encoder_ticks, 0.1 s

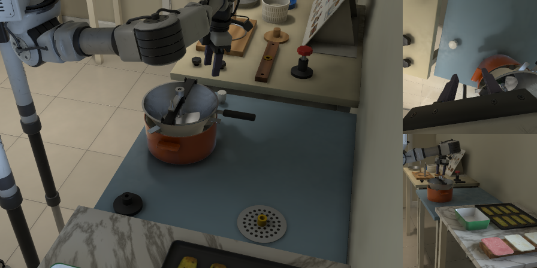R joints 40 104 -92 108 109 -87 53, 674 119 169, -12 -2 -99, 25 -97 -1, 54. Torso joints 637. Base. Camera 529 -1112 905, 7 78 -62, 100 -9 0
2498,3233,997,3279,3283,1056,2649,54,637,0,0,2048

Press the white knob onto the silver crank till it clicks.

2430,3194,963,3239,3200,1098,2557,54,638,0,0,2048
